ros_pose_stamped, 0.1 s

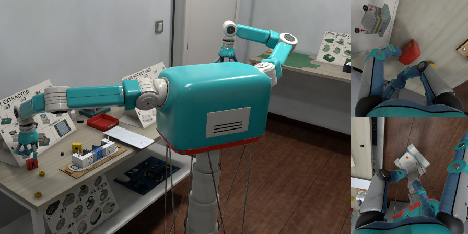R 354 -272 359, 0 0 -100, -100 0 0, 19, tips 0 -16 123, 93 0 111, 0 16 123, -96 0 108. L 324 703 66, 0 0 -100, 36 -93 0, 0, tips 0 -17 98, 28 0 123, 0 -19 87, -28 0 123. Base. Camera -1192 727 912, 82 -39 -41, -41 -91 4
right_pose: {position: {x: 0.3535, y: -0.2723, z: 0.3588}, orientation: {x: 0.708, y: -0.706, z: 0.001, w: 0.001}}
right_gripper: {position: 0.0188}
right_thumb: {thumb_x: 0.0000, thumb_y: -0.0161, thumb_z: 0.1231}
right_index: {index_x: 0.0931, index_y: 0.0000, index_z: 0.1113}
right_middle: {middle_x: 0.0000, middle_y: 0.0161, middle_z: 0.1230}
right_ring: {ring_x: -0.0963, ring_y: 0.0000, ring_z: 0.1083}
left_pose: {position: {x: 0.3238, y: 0.7032, z: 0.0656}, orientation: {x: 0.983, y: 0.181, z: 0.002, w: 0.001}}
left_gripper: {position: 0.0000}
left_thumb: {thumb_x: 0.0000, thumb_y: -0.0175, thumb_z: 0.0983}
left_index: {index_x: 0.0278, index_y: 0.0000, index_z: 0.1233}
left_middle: {middle_x: 0.0000, middle_y: -0.0190, middle_z: 0.0870}
left_ring: {ring_x: -0.0278, ring_y: 0.0000, ring_z: 0.1231}
base: {forward: 0.0000, left: 0.0000, turn_left: 0.000}

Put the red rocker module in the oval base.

right_pose: {position: {x: 0.3537, y: -0.2726, z: 0.3591}, orientation: {x: 0.708, y: -0.706, z: 0.001, w: 0.001}}
right_gripper: {position: 0.0189}
right_thumb: {thumb_x: 0.0000, thumb_y: -0.0162, thumb_z: 0.1231}
right_index: {index_x: 0.0964, index_y: 0.0000, index_z: 0.1081}
right_middle: {middle_x: 0.0000, middle_y: 0.0159, middle_z: 0.1231}
right_ring: {ring_x: -0.0959, ring_y: 0.0000, ring_z: 0.1088}
left_pose: {position: {x: 0.3241, y: 0.7025, z: 0.0545}, orientation: {x: 0.984, y: 0.181, z: 0.003, w: 0.001}}
left_thumb: {thumb_x: 0.0000, thumb_y: -0.0220, thumb_z: 0.0896}
left_index: {index_x: 0.0275, index_y: 0.0000, index_z: 0.1232}
left_middle: {middle_x: 0.0000, middle_y: -0.0193, middle_z: 0.0908}
left_ring: {ring_x: -0.0280, ring_y: 0.0000, ring_z: 0.1231}
